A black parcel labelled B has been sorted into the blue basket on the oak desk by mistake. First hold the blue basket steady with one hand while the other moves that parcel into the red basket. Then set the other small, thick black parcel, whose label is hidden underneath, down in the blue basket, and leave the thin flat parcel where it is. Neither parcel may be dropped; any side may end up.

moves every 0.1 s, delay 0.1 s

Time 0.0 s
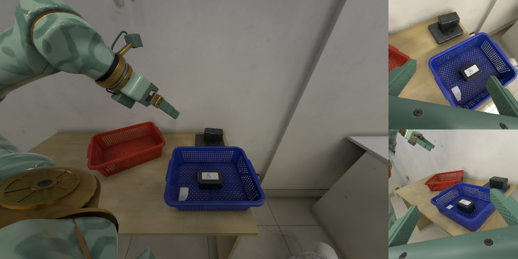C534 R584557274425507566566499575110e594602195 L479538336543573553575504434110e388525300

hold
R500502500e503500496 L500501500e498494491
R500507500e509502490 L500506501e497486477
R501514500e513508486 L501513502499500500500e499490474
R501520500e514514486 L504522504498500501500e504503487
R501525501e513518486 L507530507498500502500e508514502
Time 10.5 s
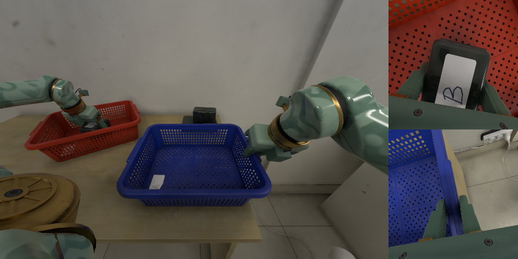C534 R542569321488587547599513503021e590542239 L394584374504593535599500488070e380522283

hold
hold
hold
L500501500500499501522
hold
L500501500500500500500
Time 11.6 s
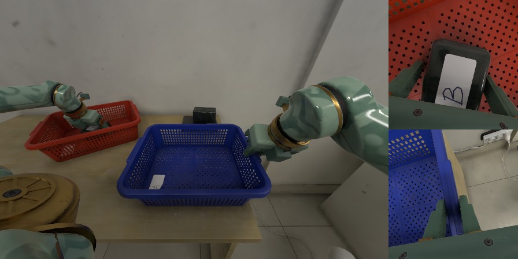C534 R542569321488587547599513503021e590542239 L394585374504593536599500489092e379522283

R500503500500500499529 L500465498500501500500e501491495
L501451499500504500500e503486495
L505446499501509500500e505484497
R500498499 L516447501502513500500e506484502
L528452505502516500500e508486508
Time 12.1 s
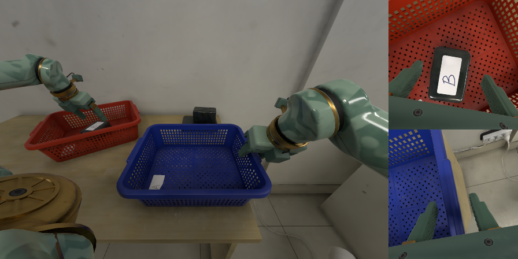C534 R542570321488587547599512503050e589542239 L397562373508593536597500478092e381515281

L541465509502518500500e508491516
R500498500 L550478512502519499500e508497521
R500485498 L554489513502519499500e508502525
R500470496 L555496513502519499500e509506528
R501458493 L554499512502520499500
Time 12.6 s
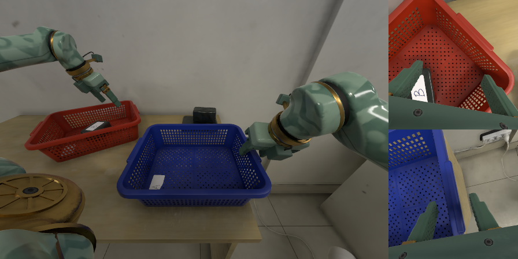C534 R542564320488587547599512502050e589538238 L422551379521592534585501447092e386514292

R500454489500499500523 L552499512503520499497
R500456479 L551499512503520499500
R499462469500500500538 L551500512503520499500
R498472462e513487484 L552500511502520499500
R498481460499500500512 L552499511502519499500
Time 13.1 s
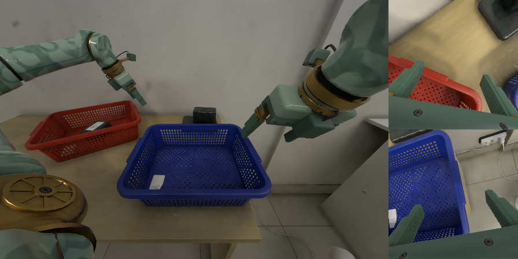C534 R542544308488587547599512503096e593525233 L448551385533590528561502420089e394518309

R499490463 L549499510503518499500
R499493469 L546499509503518499497
R499497480 L547498510503518499497
R499499491 L551499511502519499500
L555500511503520499500
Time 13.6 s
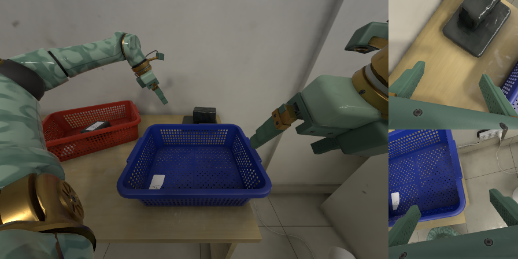C534 R542540295488588547599512503108e597524227 L472550390542589519532505405086e409515322

L556501511503520499500
L557503511503519499500
L558506512503519498500
L554510511503517498500
L548511509502514499500
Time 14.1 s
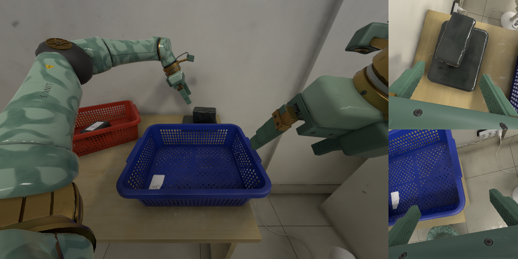C534 R542540295488588546599512503108e597524227 L500553396548588507499508400086e435510332

L540511507502511499500
L531510506502508499500
L519506504
L508501501501502500500
hold
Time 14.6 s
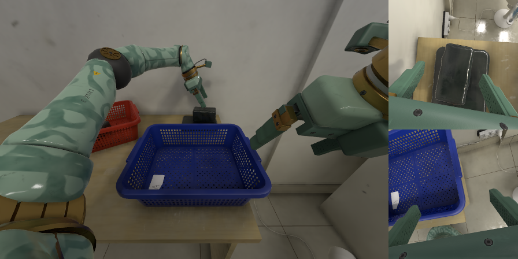C534 R542540295488588546599512503108e597524227 L514558399549587502487510401086e450513336

hold
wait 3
R499499498
hold
hold
hold
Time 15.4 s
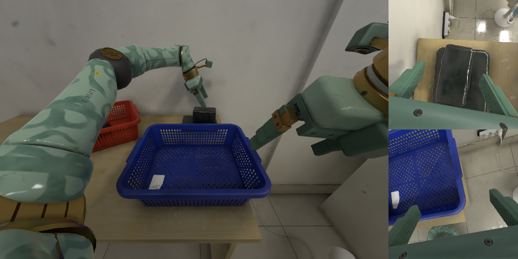C534 R542540295488588546599512503108e597524227 L514557399549587503487510401086e450513336

R500499500 L500516498496500500500
L502531496492500501497
L505539496492500501500
L508534496495500501500
L507527497
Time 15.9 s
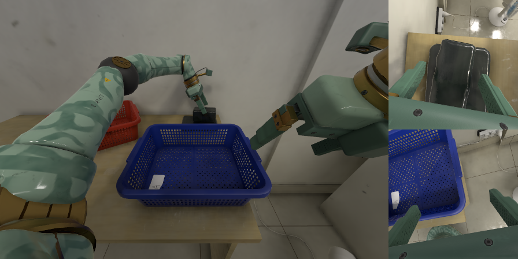C534 R542540295488588546599512503108e597523227 L515570398548588494487501401083e454520338

L505519498
L503510499
hold
L500499499
L499499499500500500473
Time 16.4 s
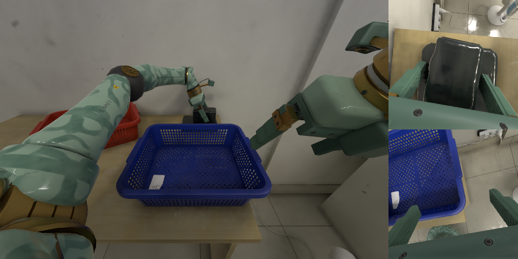C534 R542540295488588546599512503108e597524227 L517577398548588494487500401083e455522339

hold
hold
hold
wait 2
L499486497
L499472494
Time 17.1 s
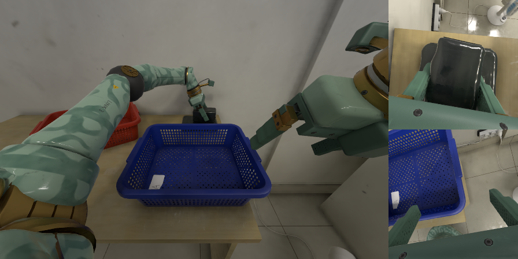C534 R542540295488588546599512503108e597524227 L517577397548588493487500401060e455522338

L497458488500498500500
L496453482500497500500
L494454474500497500500
L493459467499497499500
L492469459499497499500e461480485
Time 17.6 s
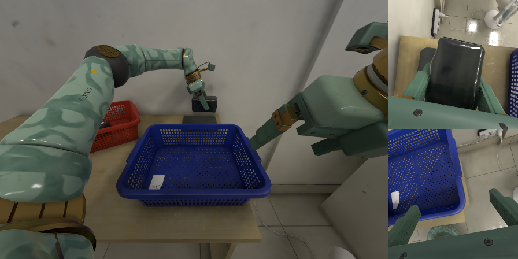C534 R542540295488588546599512503108e597524227 L515556389548588496490500400060e444508333

L491478453499496500500e459486485
L490487449499496500500
L490494447499496500500
L490499446499497500500
L490500446499497500500
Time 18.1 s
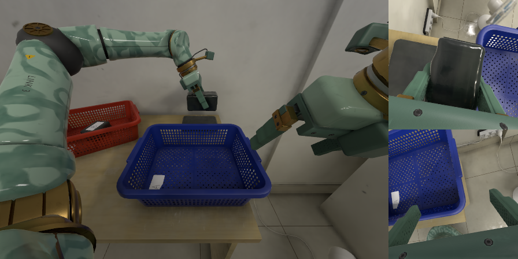C534 R542540295488588546599512503108e597524227 L511548364548587499498500400060e423504324

L490500446499496500500
L490501446499496500500e474508489
L491508448499497500500e477512493
L491517451499497500500e481515496
L492529459499497500500
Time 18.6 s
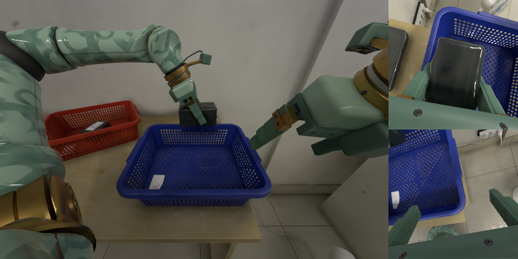C534 R542540295488588546599512503108e597524227 L507551337549587503504501400060e409508319

L493539468499497500500
L495546479499498500500
L497547488499498500500
L498542494
L499535497
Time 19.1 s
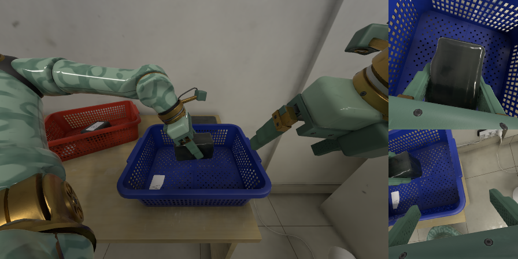C534 R542541295488588546599512503108e597524227 L505572325548587504509500400060e406518322

L499525498
L499518499
L499509500
hold
hold
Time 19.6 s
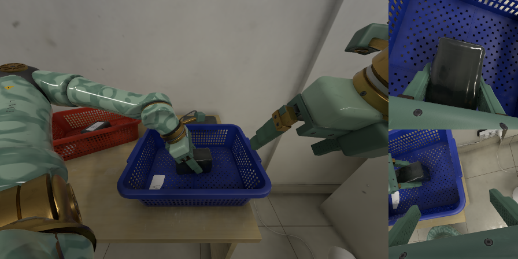C534 R542541295488588546599512503108e597524227 L505582325549587505509500400060e407520323

L499500500
L499499500500500501526
hold
hold
hold
L500497499
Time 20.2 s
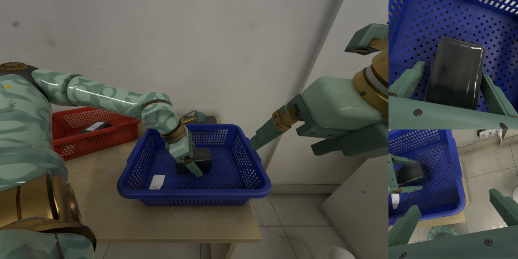C534 R542541295488588546599512503108e597524227 L505582325548588505509500400086e408520323

L499484500
L498469500
L497456500
L496451499500500500509
L496448499
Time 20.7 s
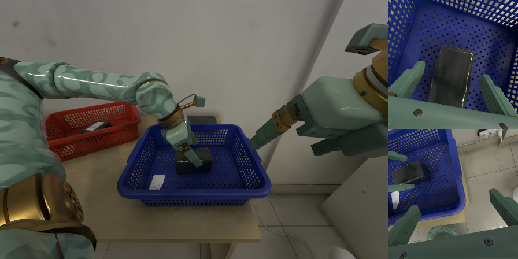C534 R542541295488588546599512503108e597524227 L503566325548588504509500400095e405516319

L495449498500500500508
L491452493
L487458487500500500505e492495489
L485468483
L485479482
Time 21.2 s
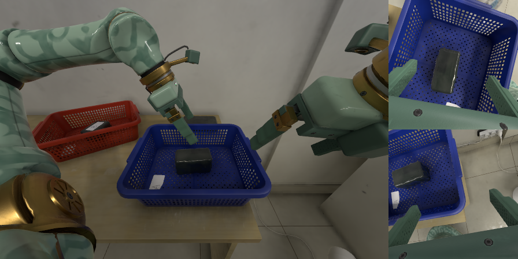C534 R542540295488588546599512503108e597524227 L498543320548588505509500400108e401510313

L490489487
hold
hold
hold
hold
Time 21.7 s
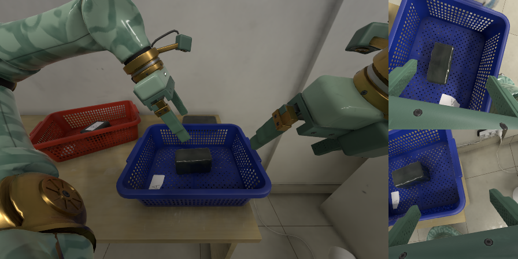C534 R542540295488588546599512503108e597524227 L496540317548588504509500400108e400511312

hold
hold
hold
hold
hold
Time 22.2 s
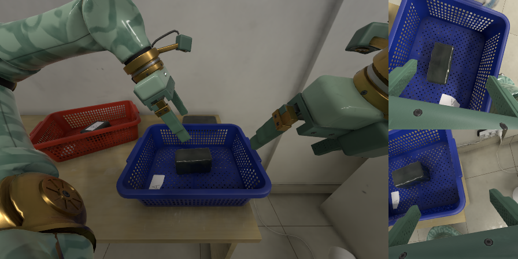C534 R542540295488588546599512503108e597524227 L496540317548588504509500400108e400511312

hold
hold
hold
hold
hold
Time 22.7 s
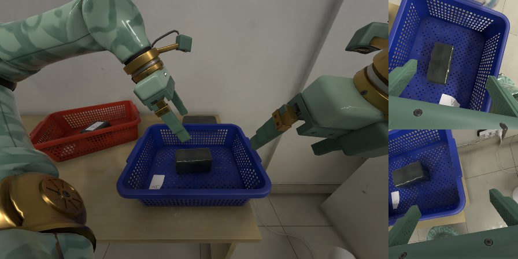C534 R542540295488588546599512503108e597524227 L496540317548588504509500400108e400511312

done
